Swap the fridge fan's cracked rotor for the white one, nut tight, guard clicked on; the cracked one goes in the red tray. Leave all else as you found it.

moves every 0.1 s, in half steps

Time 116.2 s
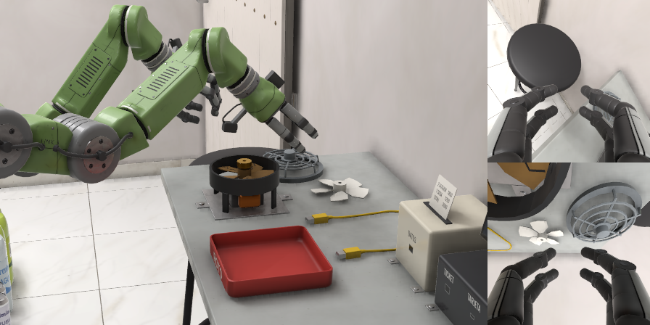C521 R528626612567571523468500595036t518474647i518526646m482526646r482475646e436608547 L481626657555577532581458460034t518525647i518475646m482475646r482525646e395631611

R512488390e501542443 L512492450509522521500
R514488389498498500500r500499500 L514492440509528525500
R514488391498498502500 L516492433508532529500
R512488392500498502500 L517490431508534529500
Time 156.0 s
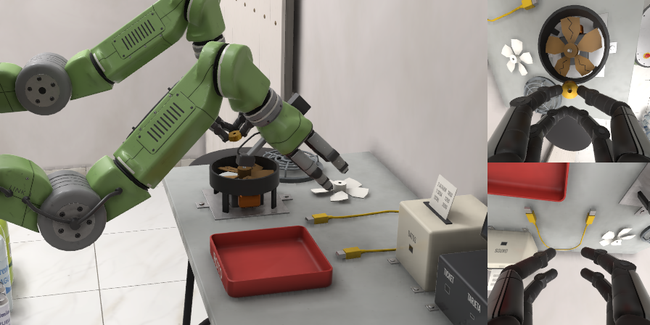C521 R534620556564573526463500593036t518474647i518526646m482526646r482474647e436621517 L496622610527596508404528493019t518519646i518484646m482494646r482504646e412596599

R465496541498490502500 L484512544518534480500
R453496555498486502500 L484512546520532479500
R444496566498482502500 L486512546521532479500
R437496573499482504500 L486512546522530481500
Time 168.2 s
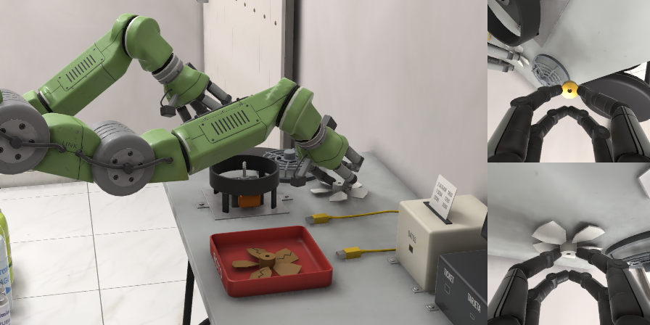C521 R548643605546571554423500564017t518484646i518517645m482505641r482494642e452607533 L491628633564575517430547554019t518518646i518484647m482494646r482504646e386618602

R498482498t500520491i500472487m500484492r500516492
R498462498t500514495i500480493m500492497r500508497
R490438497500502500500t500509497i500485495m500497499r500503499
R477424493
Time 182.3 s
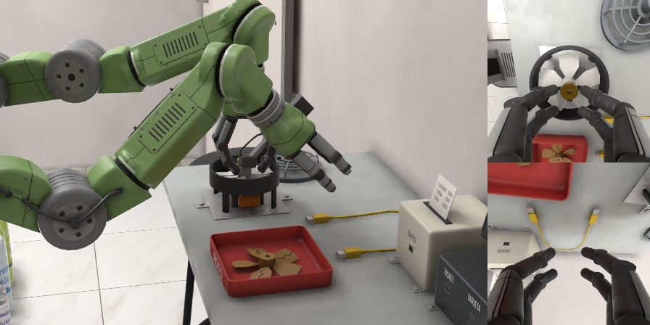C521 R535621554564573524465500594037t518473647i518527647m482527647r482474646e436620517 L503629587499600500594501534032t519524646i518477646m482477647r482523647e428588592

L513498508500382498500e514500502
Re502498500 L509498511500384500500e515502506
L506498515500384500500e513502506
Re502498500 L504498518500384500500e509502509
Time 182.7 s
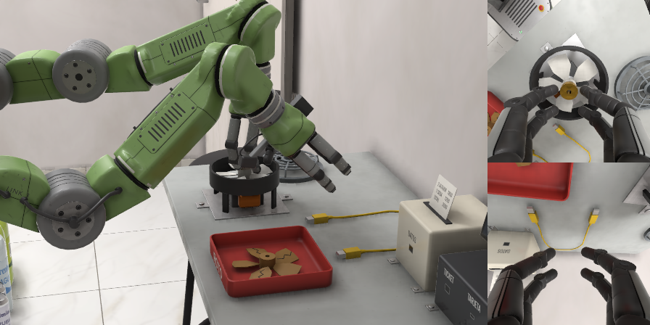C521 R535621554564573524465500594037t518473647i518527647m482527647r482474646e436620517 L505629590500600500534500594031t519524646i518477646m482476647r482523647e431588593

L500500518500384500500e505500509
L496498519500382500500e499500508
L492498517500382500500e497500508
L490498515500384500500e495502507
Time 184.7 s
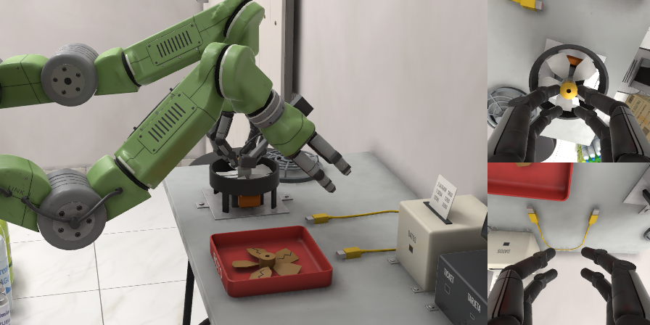C521 R535621554564573524465500594037t518473647i518527647m482527647r482474646e436620517 L499629595500600500411500454021t519518647i518481646m482484646r482515646e425591595

Lt500485493i500523490m500521490r500479490
L498498500500504500500
L500498502500524500500t500484494i500523491m500512495r500488495
L504498501500548502500
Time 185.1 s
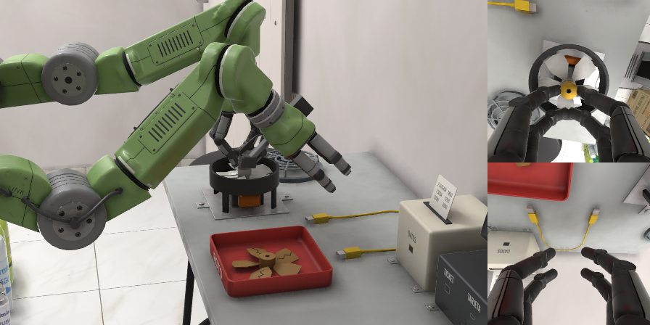C521 R535621554564573524465500594037t518473647i518527647m482527647r482474646e436620517 L499630595500600500406500466019t519517646i518482646m482494642r482505642e425591596

L510498501500580502500
L514500500500604500500t500485494
L514500496500616498500
Re502502500 L513498492500618498500e508468497
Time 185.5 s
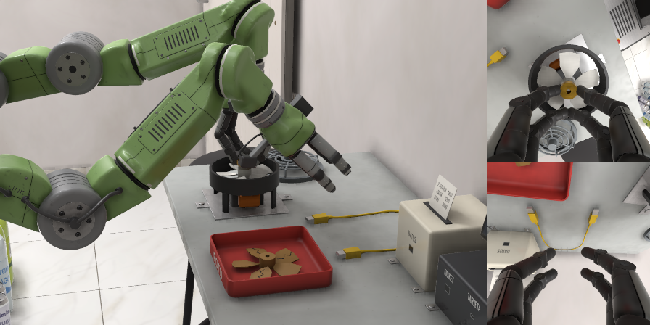C521 R535621554564573524465500594037t518473647i518527647m482527647r482474646e436620517 L503630595500600500409500542019t519517646i518482646m482494642r482505642e427586595

L511498489500618500500e511472494
L508500485500616500500e511488494
L504500483500618500500e509498493
L502500482500618500500e507500493
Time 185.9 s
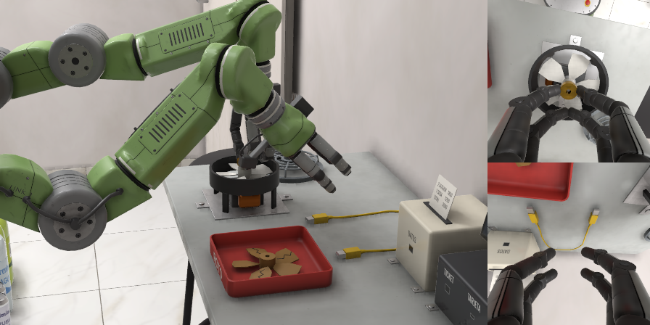C521 R535621554564573524465500594037t518473647i518527647m482527647r482474646e436621517 L506630592500600500474500597019t519517646i518482646m482494642r482505642e429582594

L497500480500618500500e503502492
L491500481500618500500e499502492
L488500483500616500500e495504493
L486500486500616500500e495504495
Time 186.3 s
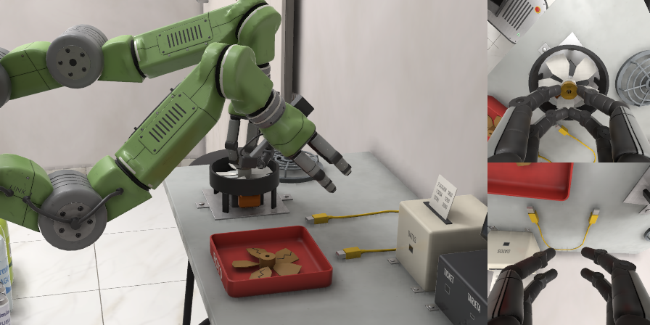C521 R535621554564573524465500594037t518473647i518527647m482527647r482474646e436621517 L505630588500600500558500581019t519517646i518483646m482494642r482505642e429582592

L482500488500618500500e493504495
L479500491500618500500e490508497
Re502502502 L477500495500618500500e486506500
L478500499500616500500e488504502
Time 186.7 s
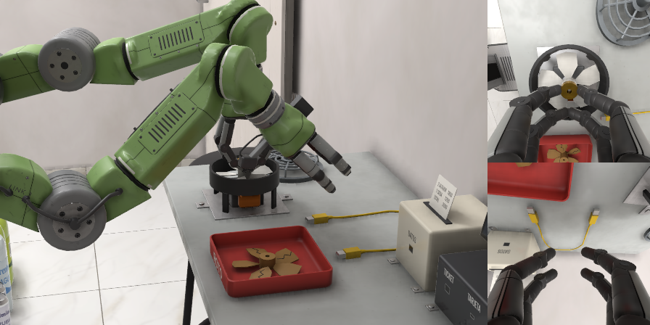C521 R535621554564573524465500594037t518473647i518527647m482527647r482474646e436621517 L501630586501600500600499506019t519517646i518483646m482494642r482505642e426583592

L478500503500616500500e490504503
Re502500500 L479500507500618500500e489502506
L481500510500618500500e493502505
Re502502502 L484500514500618502500e493500507
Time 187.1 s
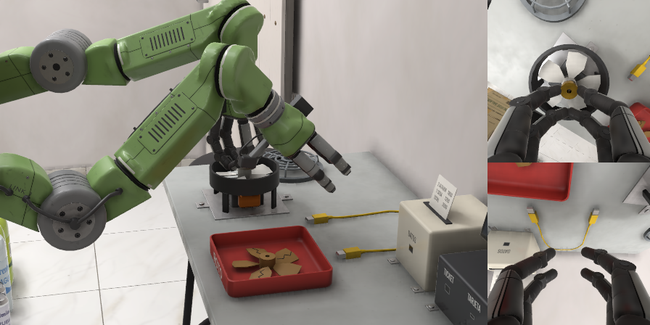C521 R535621554564573524465500594037t518473647i518527647m482527647r482474646e436621517 L498630588501600500568499426019t519517646i518483646m482494642r482505642e422584592

L488500516500618502500e499502508
L490500517500612500500e499502508
L494500515500592500500e501502506
Re502502500 L497500510500566500500e502494504
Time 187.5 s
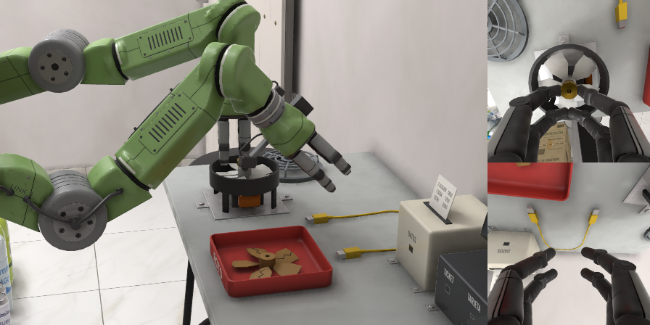C521 R535621554564573524465500594037t518473647i518527647m482527647r482474646e437621517 L496630591500600500505500400019t519517646i518483646m482494642r482505642e421584594

L497500506500534500500
hold
hold
Lt500488495i500517493m500508496r500492496
L498500498500498500500t500496499i500506498m500503499r500497499
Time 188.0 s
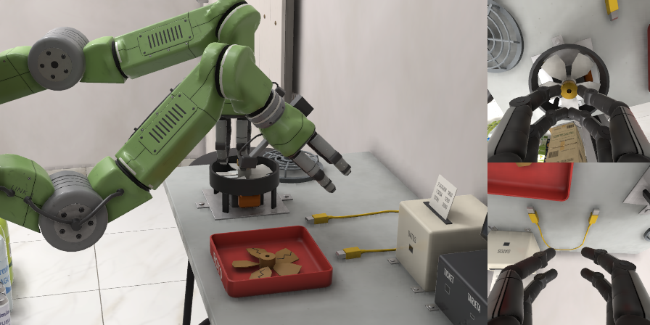C521 R535621554564573524465500594037t518473647i518527647m482527647r482474646e437621517 L496630592500600500490500401019t519517646i518483646m482494642r482505642e421583594

L498500498500496500500t500501500i500499500m500499500r500501500
L498500498500492500500t500502500i500499500m500499500r500501500
L498500496500474500500t500502500i500499500m500498500r500502500
L499498492500452500500t500502500i500498500m500498500r500502500
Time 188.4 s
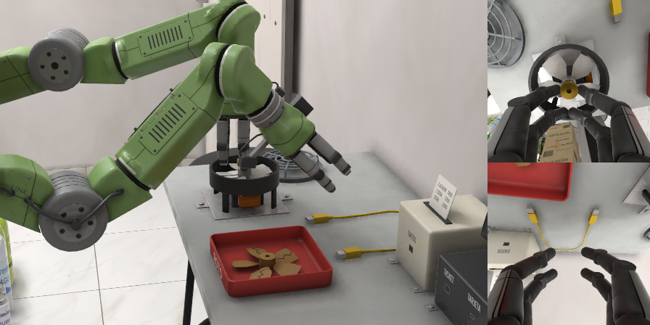C521 R535621554564573524465500594037t518473647i518527647m482527647r482474646e437621517 L496630591500600500496500400023t519519647i518481646m482492643r482507643e421584594

L500498488500422500500t500505500i500495500m500492501r500508501
L502498486500396500500m500489503r500512503
L506498485500384500500t500502500m500489503r500512503
L510498487500384500500i500499500m500491503r500509503
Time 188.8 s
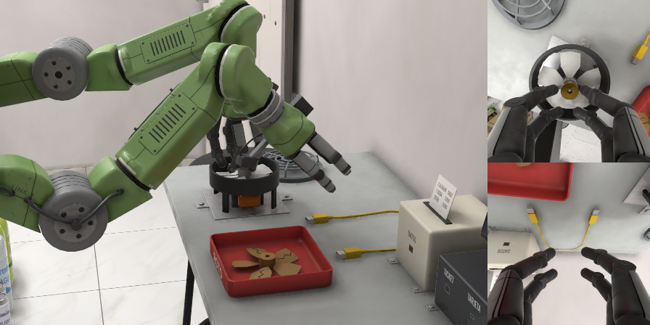C521 R535621554564573524465500594037t518473647i518527647m482527647r482474646e437621517 L498630588500600500565500424032t519524647i518476647m482483645r482517645e423588592

L513498490500384500500r500506501e520508495
L513498494500384500500e516498498
Re504498501 L514498498500384500500m500498500r500502500e520502497
L514498500500382500500e518500500
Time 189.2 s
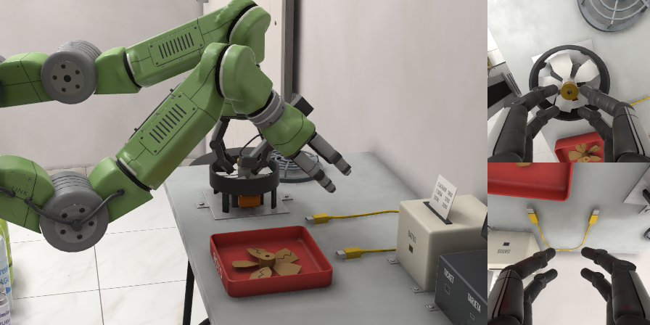C521 R535621554564573524465500594037t518473647i518527647m482527647r482474646e437621517 L501630587500600500600500501032t519523647i518476647m482478646r482523646e427589592

Re502496500 L515498506500382500500m500499500e518500502
Re500496500 L513498510500384498500e517504504
L510498513500384498500e513500504
Re502496500 L508498513500384500500e513502506
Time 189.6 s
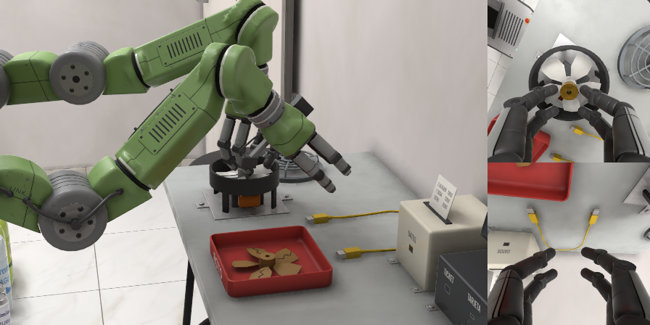C521 R535621554564573524465500594037t518473647i518527647m482527647r482474646e437621517 L505630588500600500562500578032t519523647i518476647m482477646r482523646e430589592

L504498516500384500500e509502507
L500500518500382500500e503500508
L496500519500382500500e501500510
L492498519500384500500e499502508
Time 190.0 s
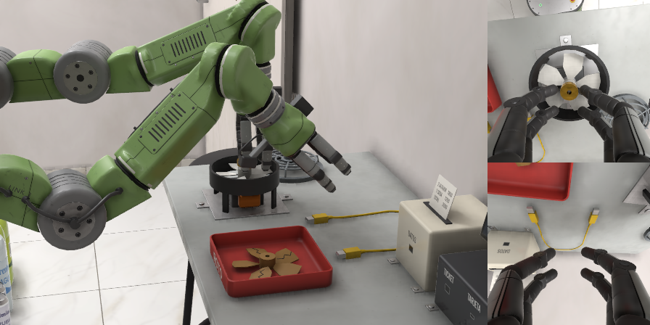C521 R535621554564573524465500594037t518473647i518527647m482527647r482474646e436620517 L505630592500600500479500598032t519523647i518476647m482477646r482523646e431589594

L488498516500384500500e497504508
L486498514500382500500e495502507
Re500498500 L483498510500382500500e489496506
Re502500500 L481500509500384500500e486496504
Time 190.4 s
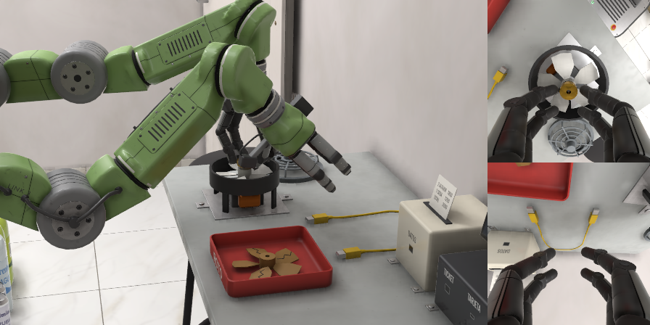C521 R535621554564573524465500594037t518473647i518527647m482527647r482474646e436620517 L503630595500600500411500546032t519523647i518476647m482477646r482523646e429589595

Re502502502 L480498505500384500500e486498502
Re504502501 L482498500500388500500e488498502
L484498498500408500500e494504499
L488500498500436500500e498508498
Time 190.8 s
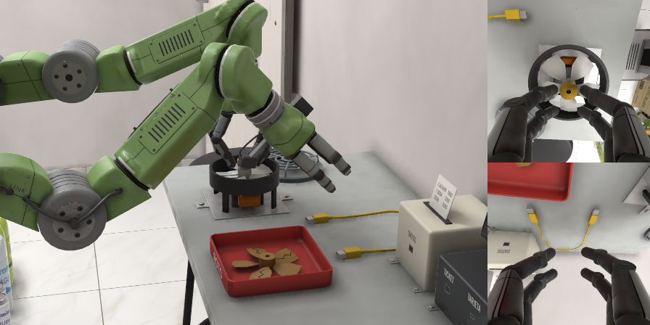C521 R535621554564573524465500594037t518473647i518527647m482527647r482474646e436621517 L500630595500600500405500468032t519523647i518476647m482477646r482523646e425590595

L494498497500466500500
hold
hold
hold
Lt499494500i500505500m500505500r500495500
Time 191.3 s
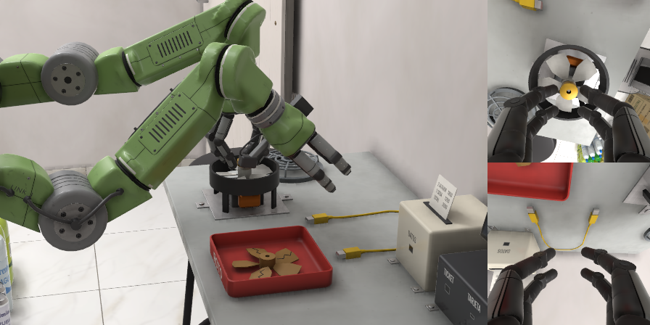C521 R535621554564573524465500594037t518473647i518527647m482527647r482474646e437621517 L499630595500600500411500454032t519523647i518476647m482477646r482523646e425590595

Lt499489500i500511500m500510500r500490500
Lt500497499i500504499m500503499r500497499
Lt500494497i500510496m500510497r500491497
Lt500488494i500518492m500515493r500485493
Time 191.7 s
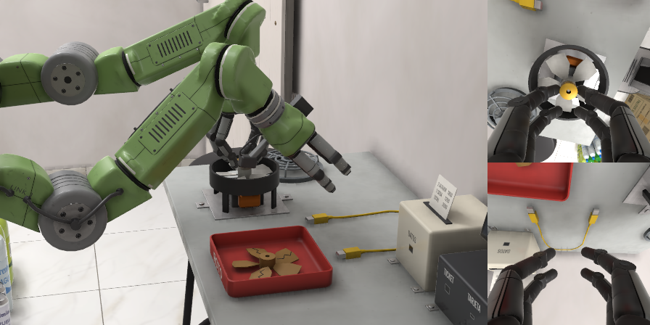C521 R535621554564573524465500594037t518473647i518527647m482527647r482474646e437621517 L499630595500600500411500455023t519519646i518480646m482483645r482516645e425590595

Lt500485494i500523491m500519492r500481492
L498498502500512500500i500521491r500486494
L501498504500534500500t500484494i500522491m500510496r500491496
L506498503500564500500t500486495i500519493m500506498r500494498
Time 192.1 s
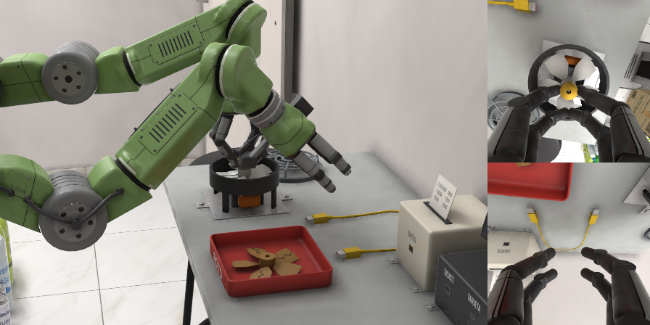C521 R535621554564573524465500594037t518473647i518527647m482527647r482474646e437621517 L499630595500600500406500465020t519517646i518482646m482494641r482506641e425590595

L512498502500594500500t500488496i500517494m500504499r500496499
L514498500500612500500t500487495i500519493m500506498r500494498
Re502502500 L514498496500618500500t500485494i500522491m500508496r500491496e510466499
L513498492500618500500t500484494i500523491m500510496r500490496e512474496
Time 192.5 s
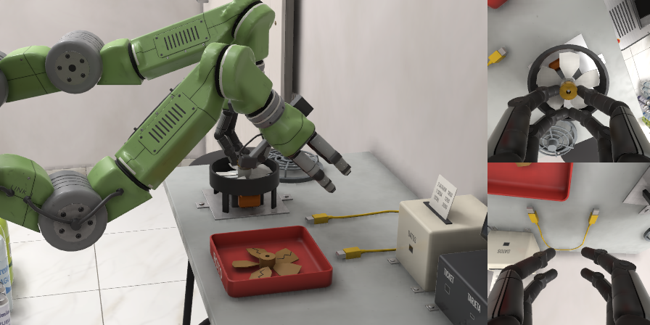C521 R535621554564573524465500594037t518473647i518527647m482527647r482474646e437621517 L503630595499600500409499542020t519517646i518481646m482494642r482506642e428584595

L511498489500618500500e514486496
L506498485500618500500e513496494
L504498483498616500500e507498493
L500498482498616500500e507498493
